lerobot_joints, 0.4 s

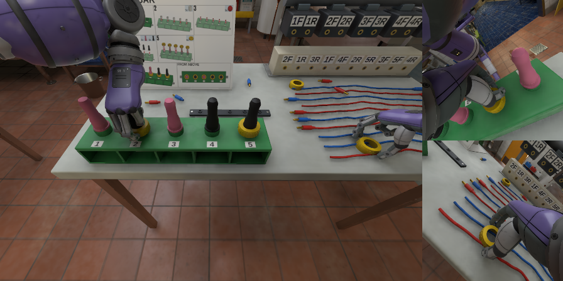R joints 132 94 -105 105 90 -46 -4, 479 -433 819, 0 0 -100, 97 25 0, 59, tips 15 10 124, 24 84 126, 6 84 125, -10 40 66. L joints 135 36 -102 81 127 -111 -129, 471 185 887, -2 1 -100, 100 4 -2, 8, tips 38 -43 118, 23 -65 125, 5 -68 125, -10 -42 56. Torso joints 292. Base. Head 0 50. Camera 196 2 1169, 64 0 -77, 0 -100 0
{"right_j1.pos": 132.5, "right_j2.pos": 93.6, "right_j3.pos": -105.4, "right_j4.pos": 105.2, "right_j5.pos": 89.8, "right_j6.pos": -45.8, "right_j7.pos": -3.6, "right_grip.pos": 62, "right_thumb_x.pos": 14.6, "right_thumb_y.pos": 9.8, "right_thumb_z.pos": 124.2, "right_index_x.pos": 24.2, "right_index_y.pos": 83.7, "right_index_z.pos": 125.7, "right_middle_x.pos": 6.0, "right_middle_y.pos": 84.1, "right_middle_z.pos": 125.2, "right_ring_x.pos": -9.9, "right_ring_y.pos": 39.9, "right_ring_z.pos": 66.1, "left_j1.pos": 134.7, "left_j2.pos": 35.6, "left_j3.pos": -101.7, "left_j4.pos": 81.3, "left_j5.pos": 127.2, "left_j6.pos": -111.4, "left_j7.pos": -128.9, "left_grip.pos": 9, "left_thumb_x.pos": 38.1, "left_thumb_y.pos": -43.0, "left_thumb_z.pos": 117.6, "left_index_x.pos": 23.3, "left_index_y.pos": -64.8, "left_index_z.pos": 124.8, "left_middle_x.pos": 5.5, "left_middle_y.pos": -68.0, "left_middle_z.pos": 125.0, "left_ring_x.pos": -10.0, "left_ring_y.pos": -42.1, "left_ring_z.pos": 56.0, "t1.pos": 291.8, "forward.pos": 0.0, "left.pos": 0.0, "turn_left.pos": 0.0, "pan.pos": 0.0, "tilt.pos": 50.1}

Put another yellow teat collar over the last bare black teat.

{"right_j1.pos": 132.3, "right_j2.pos": 93.0, "right_j3.pos": -105.6, "right_j4.pos": 104.0, "right_j5.pos": 90.7, "right_j6.pos": -45.4, "right_j7.pos": -4.5, "right_grip.pos": 59, "right_thumb_x.pos": 14.7, "right_thumb_y.pos": 12.3, "right_thumb_z.pos": 124.2, "right_index_x.pos": 24.2, "right_index_y.pos": 81.7, "right_index_z.pos": 125.7, "right_middle_x.pos": 6.0, "right_middle_y.pos": 82.0, "right_middle_z.pos": 125.2, "right_ring_x.pos": -9.9, "right_ring_y.pos": 39.9, "right_ring_z.pos": 65.4, "left_j1.pos": 134.8, "left_j2.pos": 34.1, "left_j3.pos": -101.6, "left_j4.pos": 80.0, "left_j5.pos": 126.7, "left_j6.pos": -111.2, "left_j7.pos": -129.3, "left_grip.pos": 0, "left_thumb_x.pos": 19.2, "left_thumb_y.pos": -43.4, "left_thumb_z.pos": 119.0, "left_index_x.pos": 22.1, "left_index_y.pos": -54.3, "left_index_z.pos": 121.6, "left_middle_x.pos": 5.8, "left_middle_y.pos": -55.8, "left_middle_z.pos": 120.6, "left_ring_x.pos": -9.9, "left_ring_y.pos": -42.6, "left_ring_z.pos": 56.0, "t1.pos": 291.8, "forward.pos": -0.2, "left.pos": 0.1, "turn_left.pos": 0.0, "pan.pos": 0.0, "tilt.pos": 50.1}
